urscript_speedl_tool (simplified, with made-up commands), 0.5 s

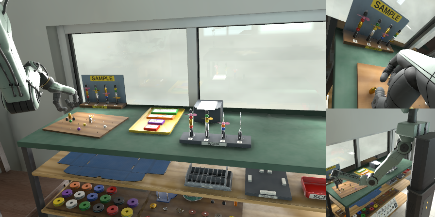R -489 416 1269, 4 100 3, 83 -5 56, 6, tips 22 39 129, 24 74 130, 8 53 89, -13 49 80. Base. Camera 466, -2 32 95, 100 6 0

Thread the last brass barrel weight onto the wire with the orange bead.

speedl(in_tool([0.002, -0.004, 0.057, 0.00, 0.00, 0.02]), a=5)
rq_move(243)
set_thumb([0.000, 0.000, 0.000])
set_index([0.000, 0.000, 0.000])
set_middle([0.000, 0.000, 0.000])
set_ring([0.000, 0.000, 0.000])
set_base([0.000, 0.000, 0.000])
